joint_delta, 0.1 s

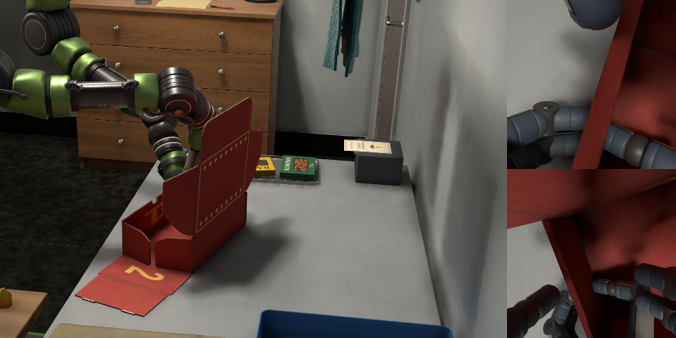R joints -19 3 88 34 -55 127, 518 -12 875, 11 8 -99, -49 -86 -13, 57, tips 0 -33 141, 12 41 143, -12 41 143. L joints -25 -5 77 44 -36 69, 502 16 795, 59 0 -81, -6 -100 -4, 4, tips 0 11 129, 12 -8 129, -12 -11 132. Torso joints 753. Camera 769 -1384 1486, -11 92 -38, 99 14 3

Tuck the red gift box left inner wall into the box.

R512494531498471506508t500491501i500501500m500500500 L500500498502501498496t500487493i500513491m500510496
